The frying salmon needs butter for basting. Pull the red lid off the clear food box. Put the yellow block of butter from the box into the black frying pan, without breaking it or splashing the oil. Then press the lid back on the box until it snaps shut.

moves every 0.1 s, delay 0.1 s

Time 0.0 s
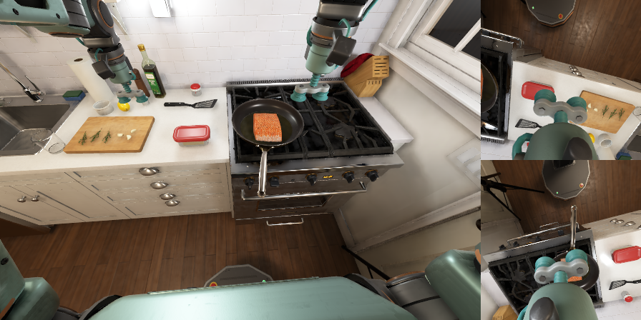C552 R537550330500600501400500492040e579489270 L424568354500600500400500493040e433495275

hold
L501503503
L502507508
L505515516
L507524526
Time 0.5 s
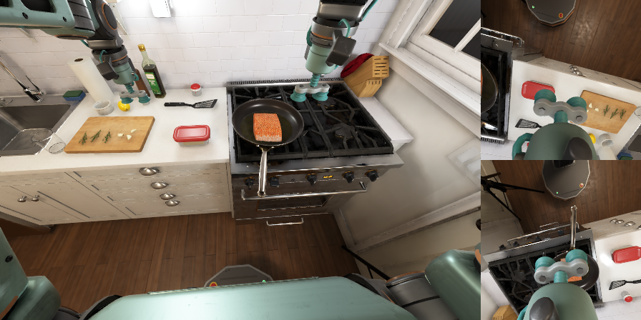C552 R537550330500600501400500492040e579489271 L425571357500600501400500493040e433497279

L509531532
L510534535
L510535535
L510537534
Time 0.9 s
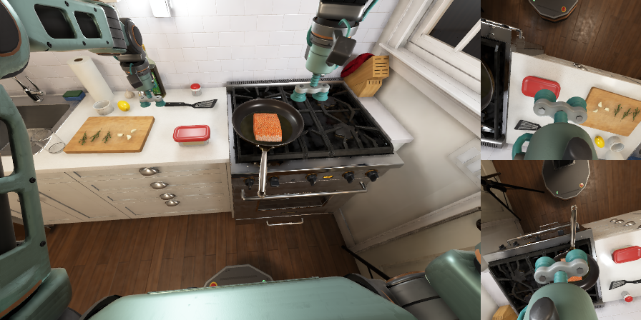C552 R537550330500600501400500492040e579489270 L429586372500600500400500493040e434511293

L510537533
L510538533
L509539531
L509541529
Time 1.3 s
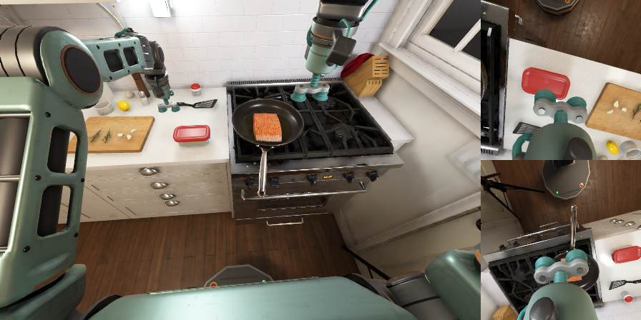C552 R537550330500600501400500492040e579489270 L434602386500600500400500493040e436530307

L508542526
L506542522
L503534515
L502525508500500500500
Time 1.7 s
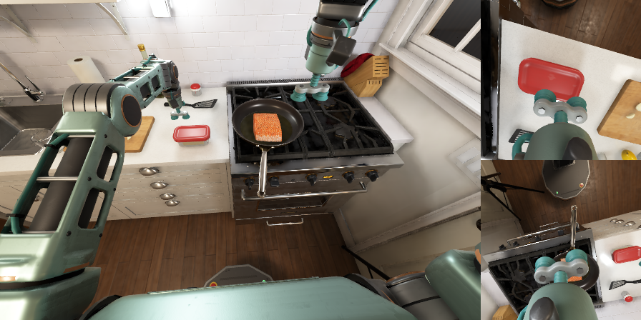C552 R537550330500600501400500492040e579489270 L436619396500600500400500493040e437553314

L501513503
L501505501
hold
hold
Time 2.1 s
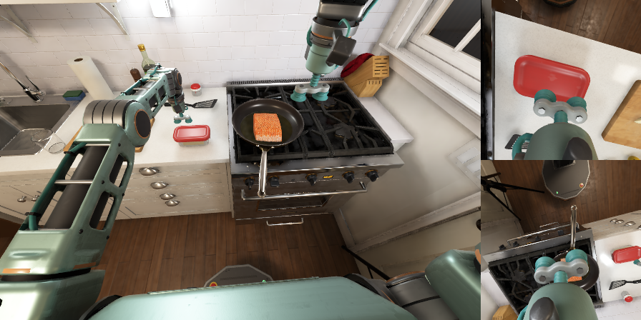C552 R537550330500600501400500492040e579489271 L437623397500600500400500493040e437558315

L500501500
L502505500
L504511499500500500460
L507518497
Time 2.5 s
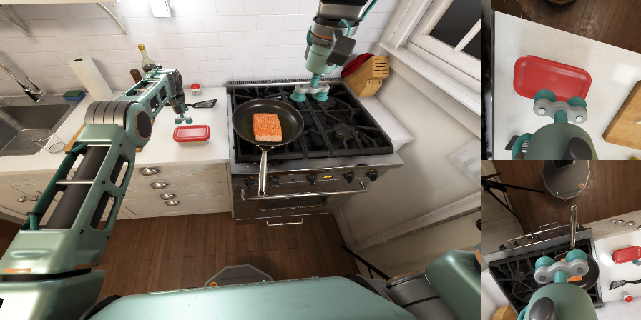C552 R537550330500600501400500492040e579489270 L438625397500600500400500493040e438559315

L510524497
L510526497
L508523497
L505518499
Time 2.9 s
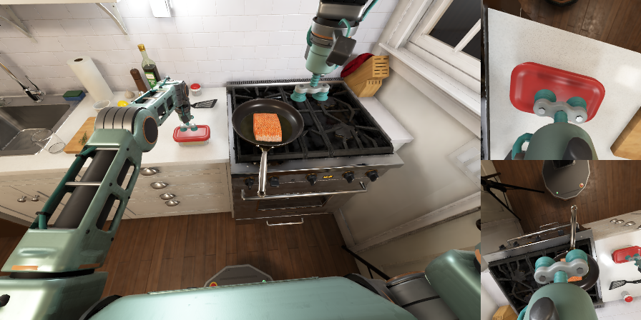C552 R537550330500600501400500492040e579489270 L441636395500600500400500493000e440563316

L502514499
L500510500
L500507500
L500500499
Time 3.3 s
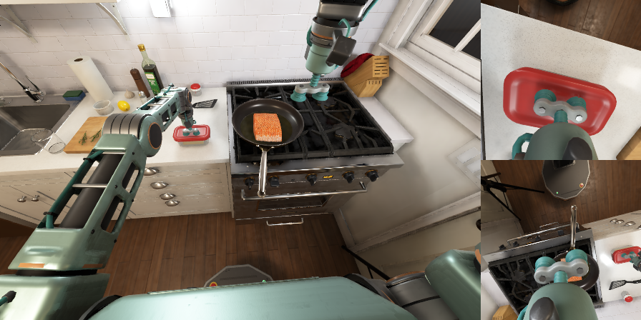C552 R537550330500600501400500492040e579489271 L442640396500600500400500493000e440567316

L501494499
L502483499
L502475497
L502475496
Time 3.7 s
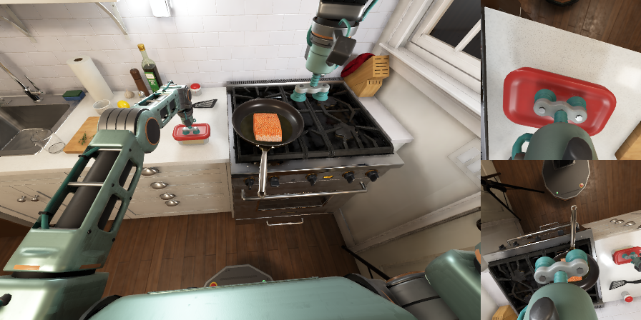C552 R537550330500600500400500492040e579489270 L443635394500600500400500493000e440560315

L502482497
L501491499
hold
hold
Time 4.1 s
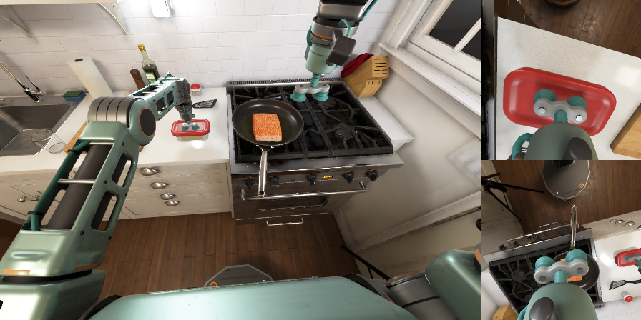C552 R537550330500600501400500492040e579489270 L443630394500600500400500493000e441556315

hold
L501498499501502500500
L502497498501505500500
L504497497500510500500
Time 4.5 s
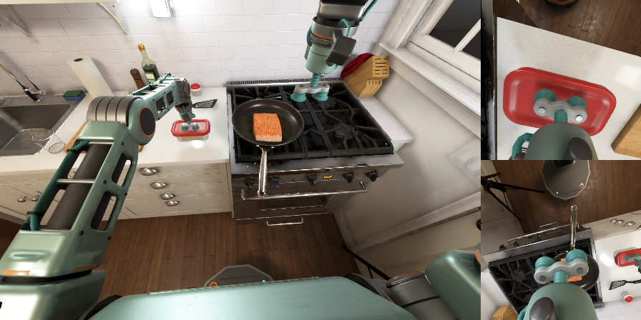C552 R537550330500600501400500492040e579489270 L444630394500600500400500496000e441555315

L505499496500514500500
L506500495500516500500
L507499494500517500500
L508499494500517500500
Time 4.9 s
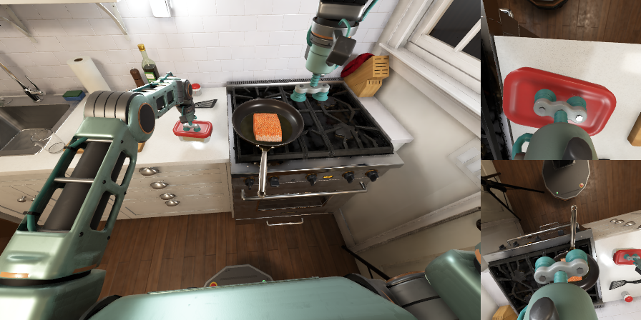C552 R537550330500600500400500492040e579489270 L446630391500600500402500519000e442551314

L508500494500517500500
L507500494500518500500
L507500495500518499500
L507501494500518499500
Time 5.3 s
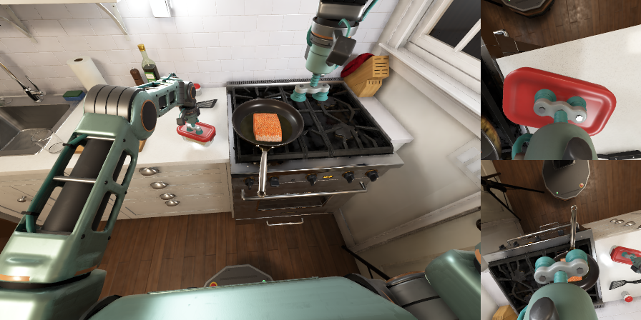C552 R537550330500600500400500492040e579489270 L449630389500600500411500545000e445549313

L507501494500518500500
L507500494500517500500
L508500495500517500500
L508501495500518500500
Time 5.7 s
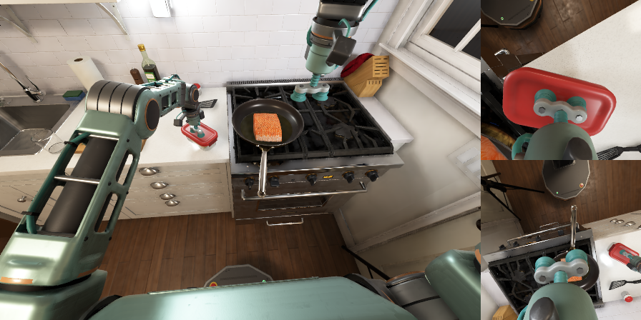C552 R537550330500600501400500492040e579489270 L453631387500600500426500567000e447547312

L507502495500518500500
L506502494500517500500
L506502494500517500500
L507501495500518500500
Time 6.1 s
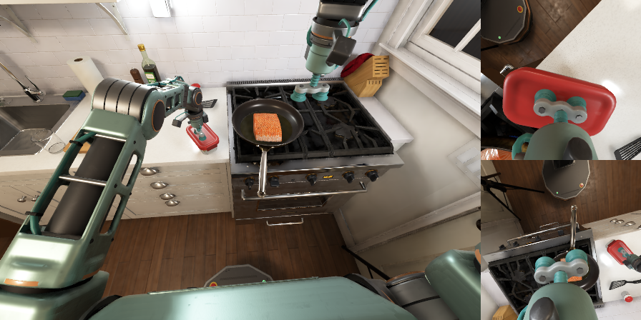C552 R537550330500600500400500492040e579489270 L456633384500600500447500584000e451546312

L507502495500517500500
L507503495500517500500
L506504495500517500500
L505504496500517499500
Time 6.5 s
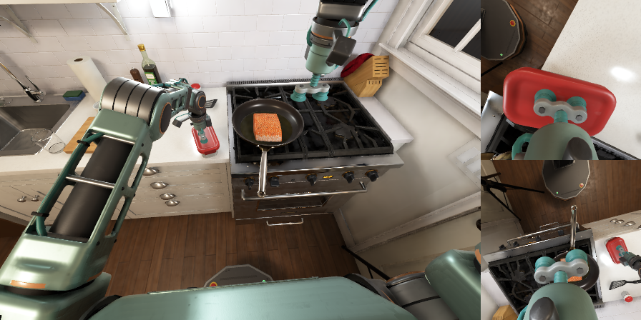C552 R537550330500600500400500492040e579489270 L459634382500600500470500596000e454547311

L505505496500517499500
L503507497500514500500
L502508498500510500500
L501509499
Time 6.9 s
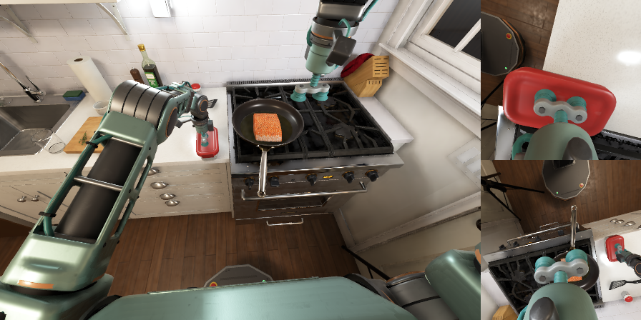C552 R537550330500600501400500492040e579489270 L460638381500600500491500600000e456549312

L500508500500501500500
L500506500
L500503500
hold
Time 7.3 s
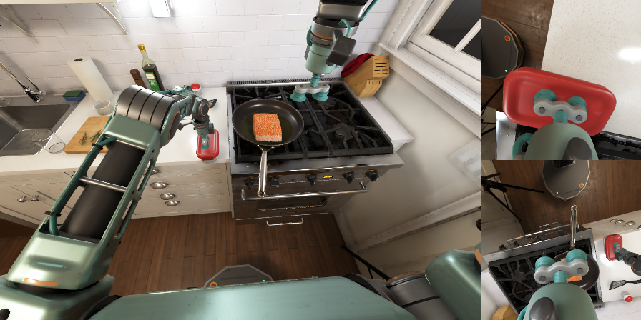C552 R537550330500600501400500492040e579489271 L461640381500600500492500600000e456551312

hold
hold
L500502500500500500530
hold
hold
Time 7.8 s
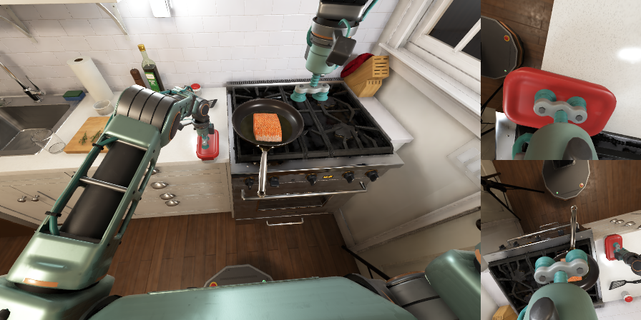C552 R537550330500600501400500492040e579489271 L460640381500600501492499600000e457551312

hold
hold
hold
L500497500
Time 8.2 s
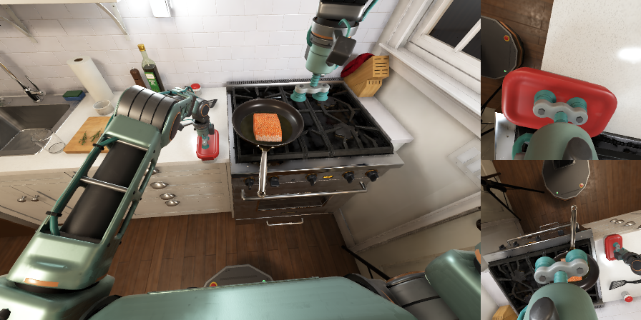C552 R537550330500600501400500492040e579489270 L461641381500600500492500600040e457551312

L500493500
L499486499500500499500
L499478497
R497501501500501500500 L497476492500498496500
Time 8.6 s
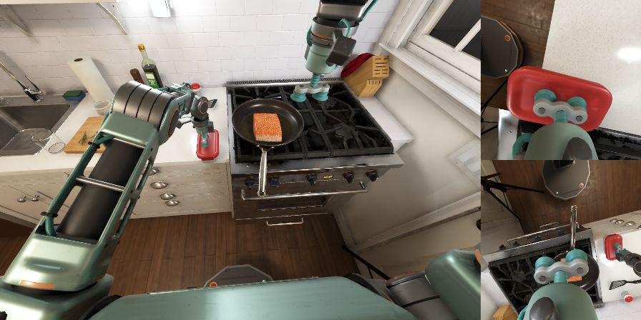C552 R537550330500600500400500492040e579489270 L460635381501600501492499600040e457546311

R493505503500504500500 L495482485499494492500
R486511508500508501500 L492489479499491489500
R478517514499512501500 L491494474498490486500
R473521517499515501500 L492496472497489485500
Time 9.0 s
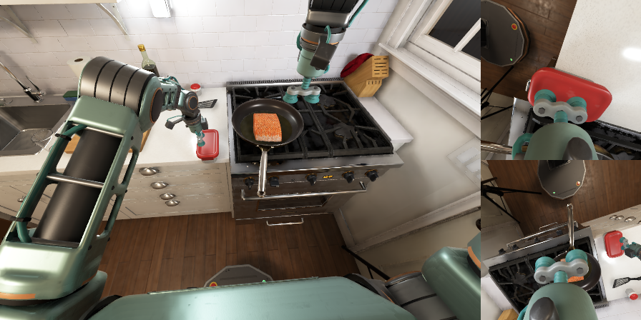C552 R531555334500600500400500503040e576492277 L457629372516599500481503598040e451535308

R470524519500517502500 L493497472496489485500
R470525519500518502500 L495496472495489485500
R471525518500518502500 L496496472494489485500
R471525518500518502500 L497496472494490485500
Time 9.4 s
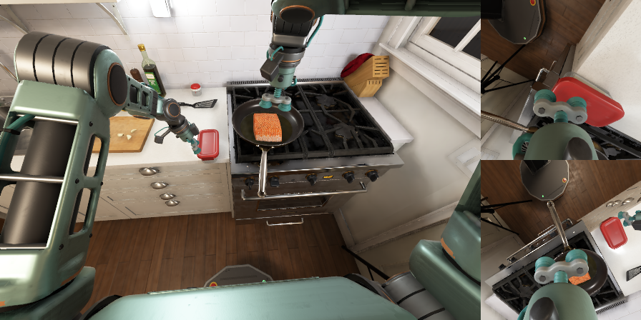C552 R518565341497600499404498530040e569499290 L455628360538593499466515593040e440527305

R470525519500518502500 L498497473493491485500
R470525519500518502500 L499497475491491485500
R470526519500518503500 L500497476490491485500
R471527518500518503500 L501496476490492486500
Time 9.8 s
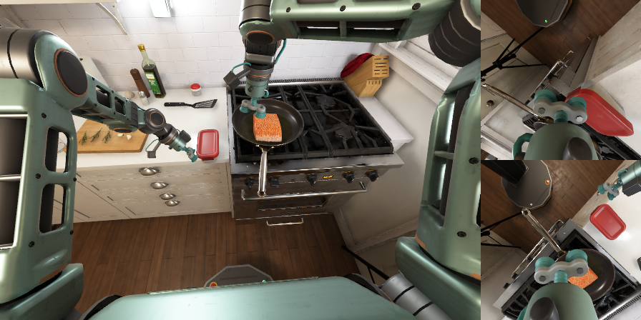C552 R505577350494600500416495555040e560508300 L455626348558581496459534585040e427525303

R472526518500517502500 L502496476489493487500
R472526518500518502500 L502496477488493487500
R472527518500518502500 L503497478488494486500
R472528518500518502500 L503497478487495487500
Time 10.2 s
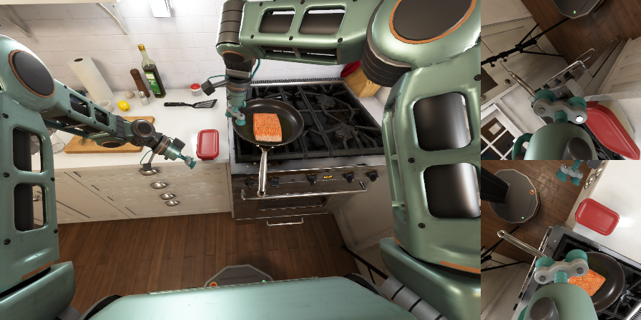C552 R492589358491600501434494575040e548519308 L456625338574566490460556572040e414528302

R472528518500518502500 L504497479486495487500
R472529518500518502500 L505496479486495488500
R473530518500518502500 L505496479485496488500
R474530517500518502500 L504496481485497488500
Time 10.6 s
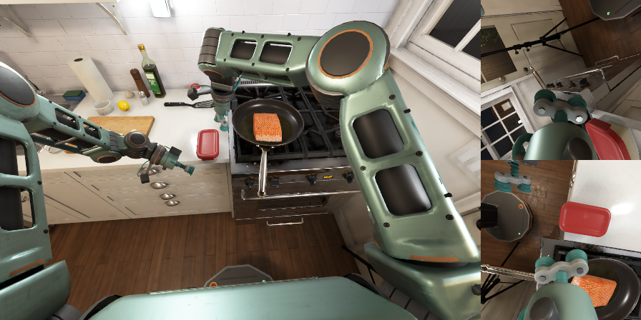C552 R480601365489599502457493590040e535532313 L458623329586549484467577555040e403534301

R475531516500518502500 L505497482485498489500
R477533514500517501500 L505497482485499490500
R481534513500517501500 L506496483485499490500
R486528510501514501500 L504497486487499491500
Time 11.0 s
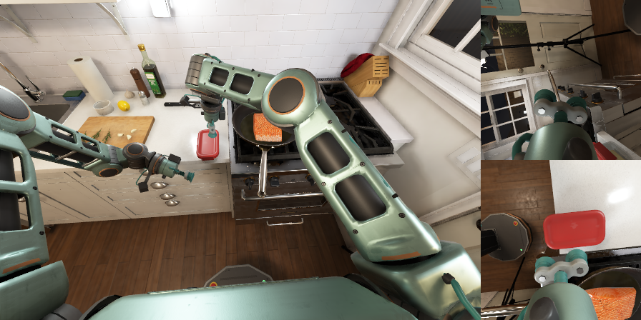C552 R470616371488599504483494598040e521548313 L460622321593530477479591535040e395543300

R491521506501510501500 L503498490491500494500
R496511503501505501500 L503499494495500497500
R500504501
hold
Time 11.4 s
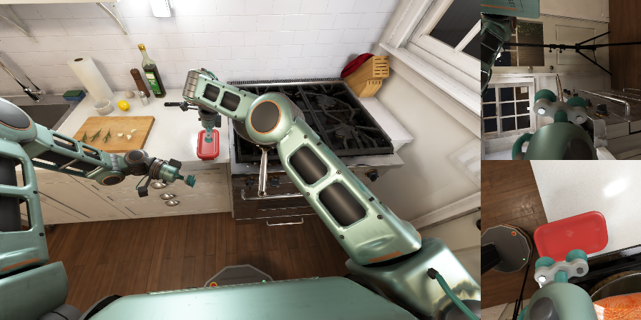C552 R467622373487599506493493599040e517554312 L461621318594522475485595527040e392547299

R501500500500500500500
R500500500
hold
R500502500 L500499499499500499500
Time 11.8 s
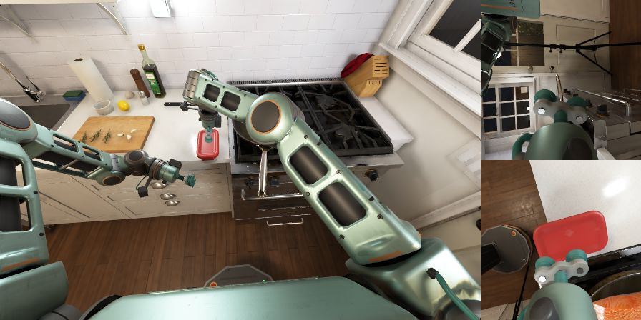C552 R467622373487599506493493599040e517554312 L461621318594522475485595527040e392547299

R500507501 L501499497496500498500
R499515501e498509500 L503499493492501496500
R497524502e498512501 L504498490489501493500
R497527503e496516499 L504497487487502491500
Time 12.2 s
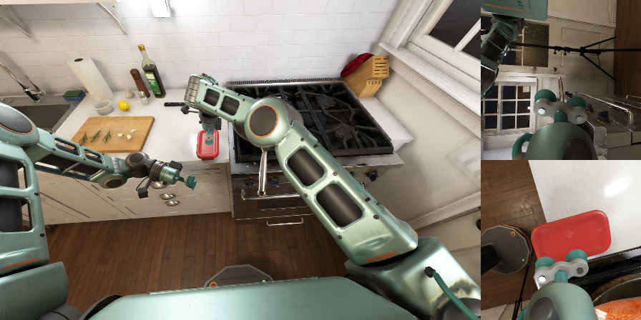C552 R466628374487599506493493599040e516558313 L462621316595513472491598516040e389552299

R498527502500499499500e495516499 L506497485486503490500
R499522501e499509501 L506496485487503488500
R500516500500500500500e501505501 L507496484490504486500e487538494
R500512500e502503501 L507497484492504485500e485541490
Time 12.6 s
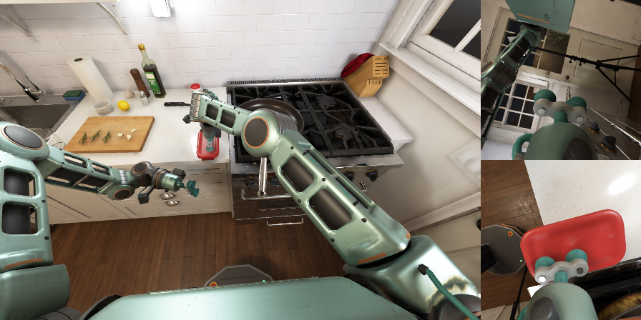C552 R466638374488599506492493599040e515563313 L465619309594491467509600498040e384565298

R500510500e502502501 L506497484493504483500e484547487
R500507500500500500460e501501501 L505497486493504483500e487550485
R500504500 L505497486493505483500e491553483
R500502500 L506497487493505483500e495553481
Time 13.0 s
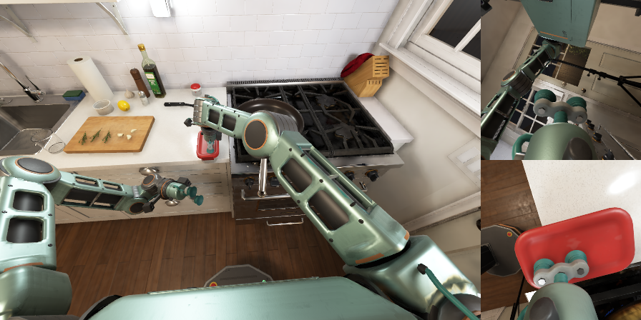C552 R466641375488599506492493599040e516563313 L468618303586464463533593486040e379586292

L506497489492504483500e499554479
R501497500 L505498491492504484500e504556477
R501491499 L505498491492504484500e508556474
R500481499 L505498492492504484500e513556471
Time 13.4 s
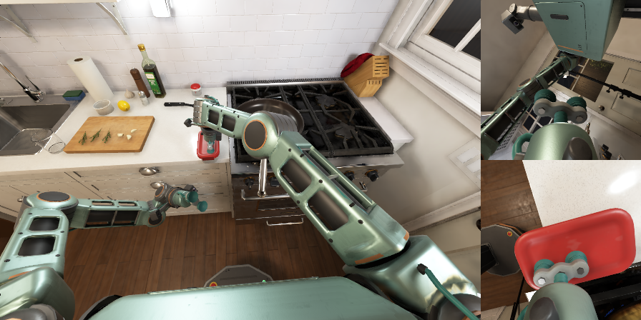C552 R466640374489599505492494599000e516562313 L470617298571440463553580472040e380610281

R500473498 L504499493492504484500e518555469
R500473498 L502499494493503487500e518545472
R500479499 L502499496494502491500e515531478
R500488500 L501500499496501495500e509517487
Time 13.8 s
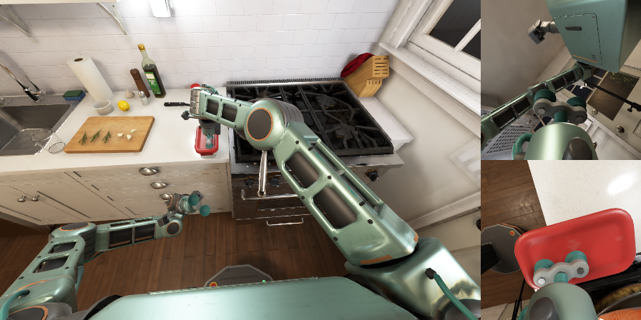C552 R466630374489599505492494599000e516555312 L471617296557424467565566462040e387629270

R500495501 L500500500
hold
hold
R500499500501500502500
